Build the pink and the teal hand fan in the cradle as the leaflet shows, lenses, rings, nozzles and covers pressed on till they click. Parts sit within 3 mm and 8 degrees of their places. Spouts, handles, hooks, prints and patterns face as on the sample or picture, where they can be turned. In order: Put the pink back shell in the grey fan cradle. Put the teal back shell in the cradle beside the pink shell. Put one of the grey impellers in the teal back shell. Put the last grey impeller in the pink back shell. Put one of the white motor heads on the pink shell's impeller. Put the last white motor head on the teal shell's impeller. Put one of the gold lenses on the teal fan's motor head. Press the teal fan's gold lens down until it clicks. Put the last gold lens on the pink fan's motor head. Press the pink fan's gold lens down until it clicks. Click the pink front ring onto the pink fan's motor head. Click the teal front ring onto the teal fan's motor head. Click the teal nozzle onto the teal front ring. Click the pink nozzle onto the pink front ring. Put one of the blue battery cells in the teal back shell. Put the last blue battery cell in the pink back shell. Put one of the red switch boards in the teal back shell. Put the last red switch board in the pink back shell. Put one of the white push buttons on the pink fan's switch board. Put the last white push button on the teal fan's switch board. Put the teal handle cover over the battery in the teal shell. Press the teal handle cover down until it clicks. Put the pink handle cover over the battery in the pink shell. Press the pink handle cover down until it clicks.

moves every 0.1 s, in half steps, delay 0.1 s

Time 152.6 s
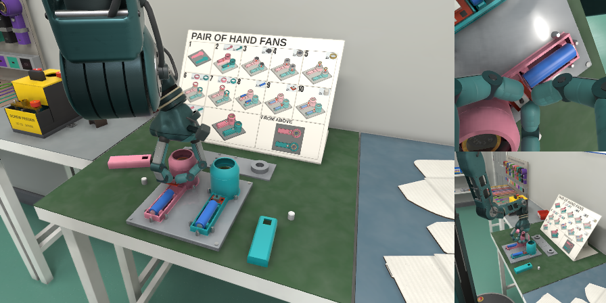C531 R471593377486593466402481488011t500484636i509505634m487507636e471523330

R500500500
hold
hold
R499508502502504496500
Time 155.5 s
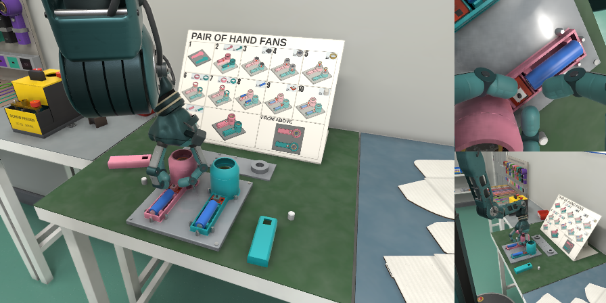C531 R471595377488594468401485492029t500477636i520511636m480511636e470523330

R451456488519490484500
R430464508522480483500
R424486538522468489500
R434510561521462496500
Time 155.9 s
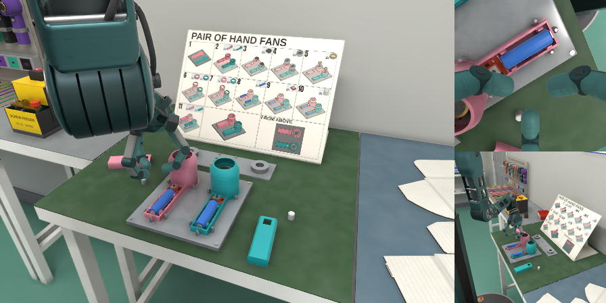C531 R461586375501598481402498483034t500474636i522513636m478513636e469524323

R462536567518464503500
R489552558516472509500
R505548535513484510500
R512536513510492508500
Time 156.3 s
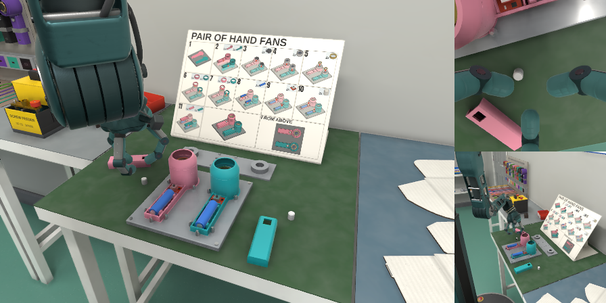C531 R452592389504600496409502458035t500474636i522513636m478513636e466523327

R509520504
hold
hold
R500500500
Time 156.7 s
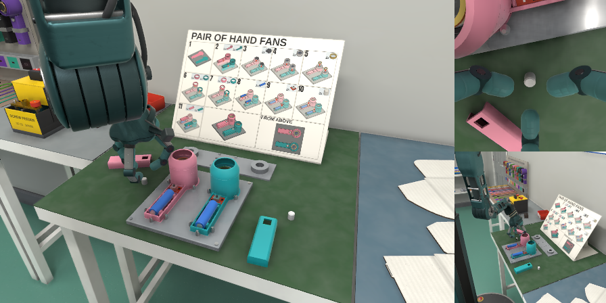C531 R453597391500600500411500455035t500474636i522513636m478513636e467524326

R501502498t500504500i498499500m502499500
R501510498t500506500i496498500m504498500
R502518501m504498500
R501522503t500504500i496498500m504498500
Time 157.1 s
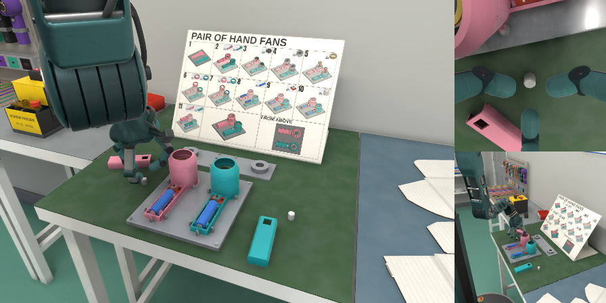C531 R453598391500600500411500455030t500478637i521512636m479512636e467524326

R499522502t500503500i496498500m504497500
R499518502t500503500i496498500m504498500
R500514500t500503500i496498500m504497500
R501510498t500504500i496498500m504497500
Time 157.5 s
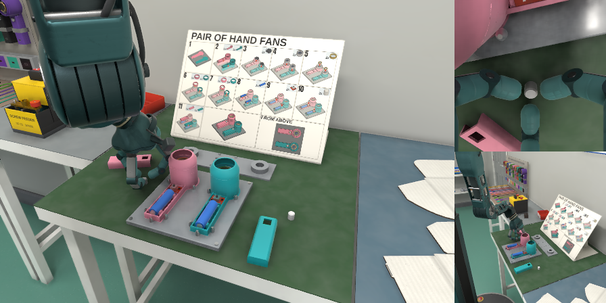C531 R453602391500600500411500455021t500482637i517510636m483510637e466523328

Rt500504500i496498500m504497500
R500502500t500504500i496498500m504497500
Rt500504500i496498500m504497500
Rt500500499i499500499m501499499
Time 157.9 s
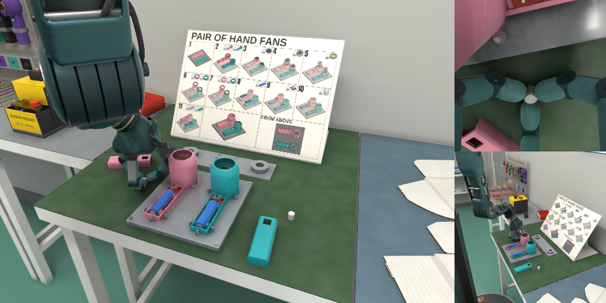C531 R453604391500600500411500455011t500486637i513507636m488507637e466523328

Rt500501498i497498498m503498497
R500498500t500504496i494497495m506497494
R498482499t500507495i491495493m509495492
R495464496500502496500i491495493m509495493
